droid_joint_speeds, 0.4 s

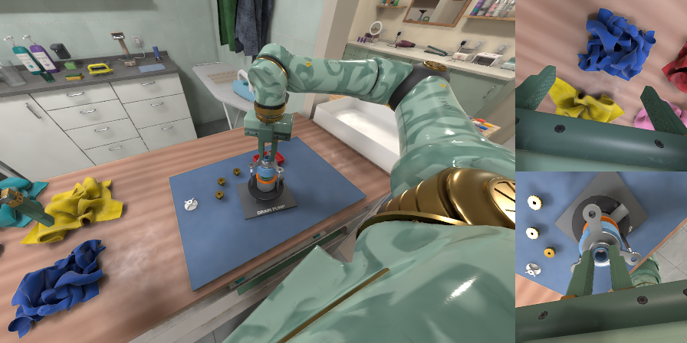R joints 109 68 -93 122 -121 116 68, 397 -306 201, 0 0 -100, -80 -60 0, 20. L joints 108 41 -95 91 135 -112 87, 525 222 206, 0 0 -100, 0 100 0, 110. Torso joints 327. Base. Head -40 46. Camera 132 -52 515, 54 -44 -72, -64 -77 0

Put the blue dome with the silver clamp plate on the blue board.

[0.22, -0.01, 0.05, -0.08, 0.04, 0.27, -0.19, 1.00, 0.00, 0.00, 0.00, 0.00, 0.00, 0.00, 0.00, 0.00, 0.000, 0.000, 0.000, 0.000, 0.00, 0.00]
